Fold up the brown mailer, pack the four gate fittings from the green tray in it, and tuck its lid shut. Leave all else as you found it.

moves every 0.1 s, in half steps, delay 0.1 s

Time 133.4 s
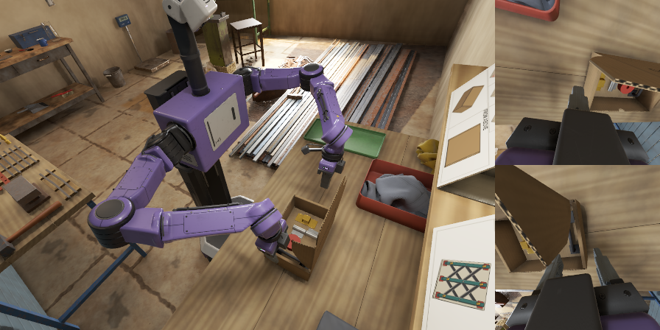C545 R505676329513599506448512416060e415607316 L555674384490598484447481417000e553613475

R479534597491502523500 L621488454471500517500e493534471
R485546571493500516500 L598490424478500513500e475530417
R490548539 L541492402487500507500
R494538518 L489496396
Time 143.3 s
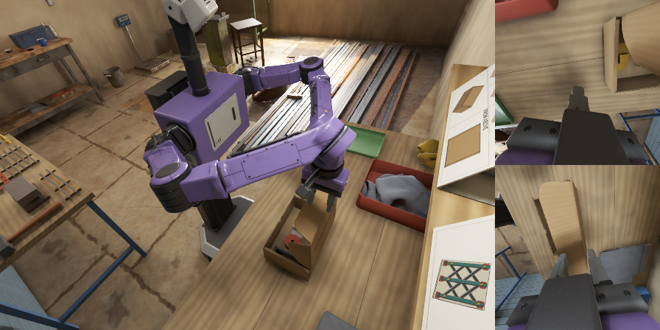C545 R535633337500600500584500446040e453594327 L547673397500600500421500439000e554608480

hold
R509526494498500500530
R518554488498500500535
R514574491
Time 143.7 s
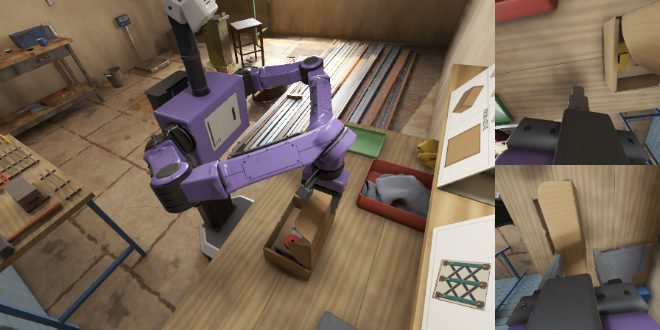C545 R536635336500600500584500446072e453594327 L547673397500600500421500439000e554608480

R503578497e501540485
R487578507500500500500
R476572514500500500479
R464564523
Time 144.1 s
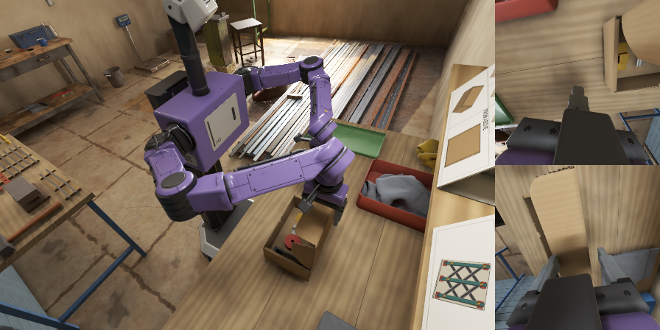C545 R536647336500600500584500446075e454600326 L547673397500600500421500439000e554608480

R455556529500500500473
R450552532
R449552530500500498500e460524478 L500502500
R451554530494500491500
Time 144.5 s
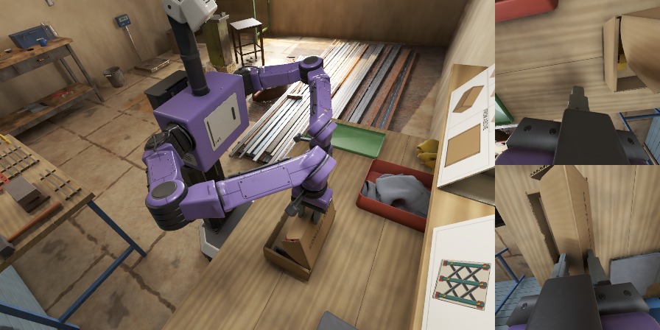C545 R528656341500600500584500446037e448603322 L547673397500600500421500439000e554608480

R453558529488502482504
R455564527484502475500
R459566526483500471500
R466560522484500475500
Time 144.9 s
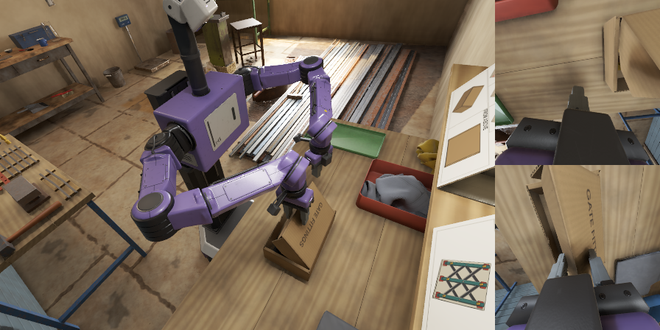C545 R521665346510599493583487446042e439607318 L547673397500600500421500439000e554608480

R475554516489500480503
R484544510493500487500e476524493
R489540507e489524496 L502500500
R491536506
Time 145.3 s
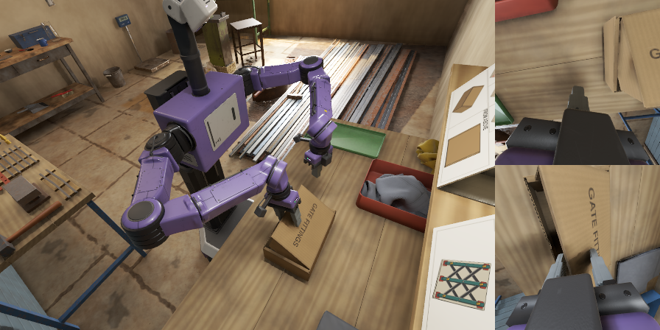C545 R517672348521597486582475448047e432611316 L547673397500600500421500439000e554608480

R491534506500500502505
R491534506
R489534507503500503500
R480530511509500512500
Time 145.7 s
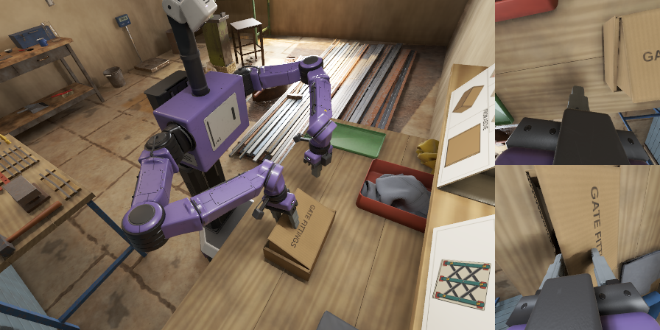C545 R515677349522596485581473448053e431613316 L547673397500600500421500439000e554608480

R471526517516500525517
R466524520522500534500
R468522520523502538500
R473522518517500529500
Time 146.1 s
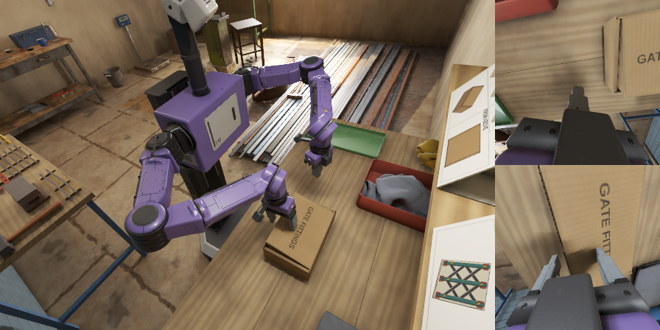C545 R511682352510599494584488447070e432614316 L547673397500600500421500439000e554608480

R480522513e508510500
R488520509504500507500
R491518506
R495516503
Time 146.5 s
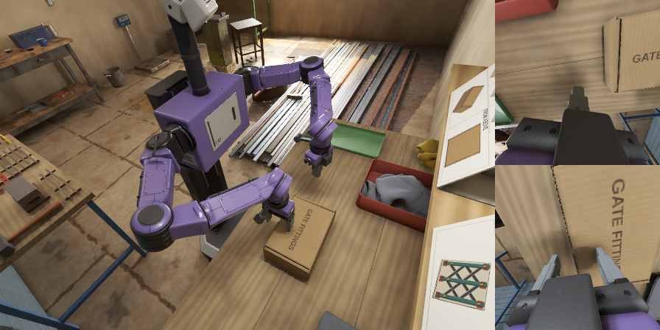C545 R508685354500600499584499446070e434615316 L547673397500600500421500439000e554607480

R498516500
R500512500
hold
hold
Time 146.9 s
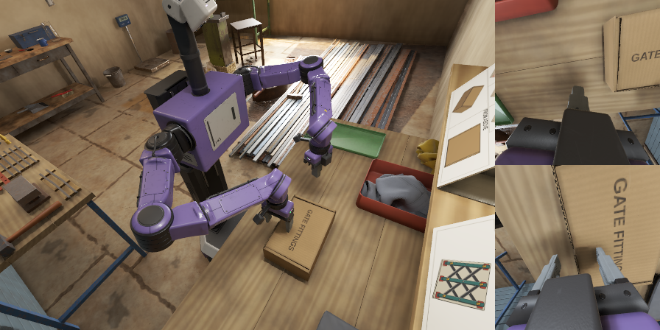C545 R508686354501600499584498446070e434615316 L547673397500600500421500439000e554607480

hold
R498496500 L495486505500500500524
R498476498503500503500 L491470512500500500540
R488446492503506503500 L486456518500500500534
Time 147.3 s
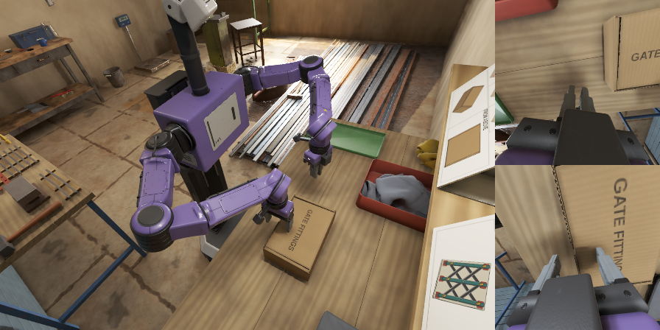C545 R507686354501600499584498446070e434615316 L547673397500600500421500439012e554607480

R477420481500516502503e464470496 L482450521500500500530
R459418462500532500500 L478448521
R445428441500548500504 L480450521502500500524
R438438426500558500500 L482450520
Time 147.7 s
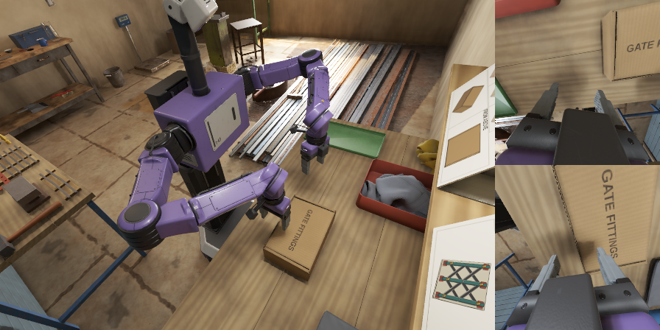C545 R503675350500600500578500437077e429611316 L544664401500600499421500439085e554602484

R435442421500562500506 L482454519
R432444419500564502500 L487466513
R430444420500564502511
R430444420500564502500 L499494504
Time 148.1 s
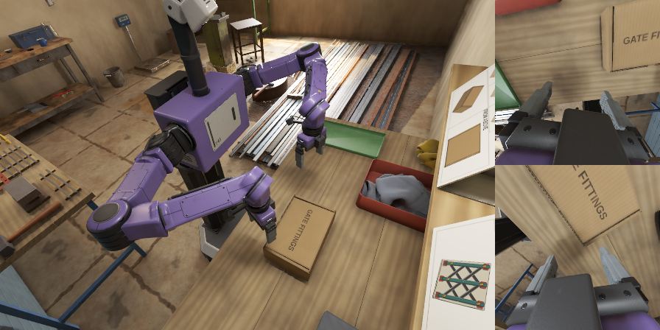C545 R493665338500600500552500414094e413609316 L541657404501600500421500439094e553597487

R435448423500560500500
R454462443500544500500
hold
hold
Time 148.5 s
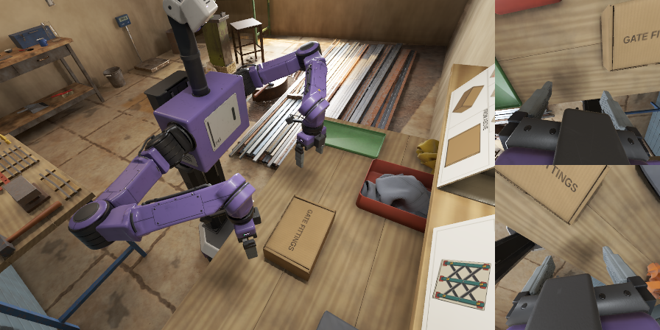C545 R483658326501600500524500403094e400611318 L541657404500600500421501439094e552596487

R497498497
hold
hold
hold
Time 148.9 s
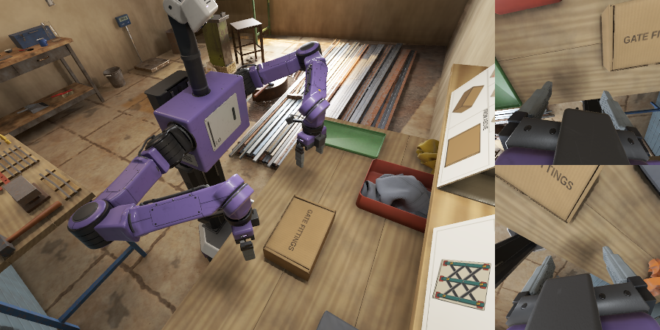C545 R482657326500600500522500402094e399611318 L541657404500600500421500439094e552596487

hold
L500500500
hold
hold
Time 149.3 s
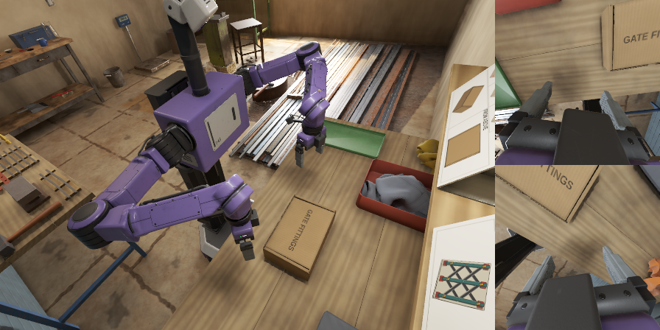C545 R482657326500600500522500402094e399611318 L541657404500600500421500439094e552596487

hold
hold
hold
hold
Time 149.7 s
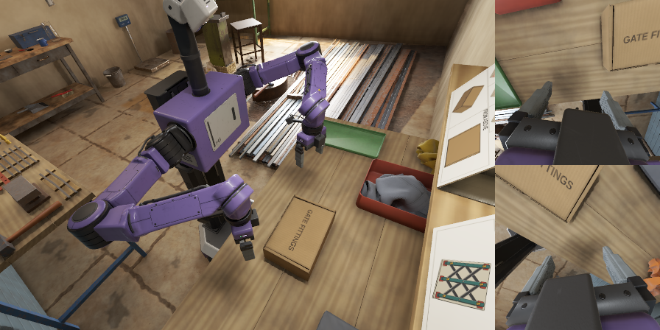C545 R482657326500600500522500402094e399611318 L541657404500600500421500439094e552596487

done
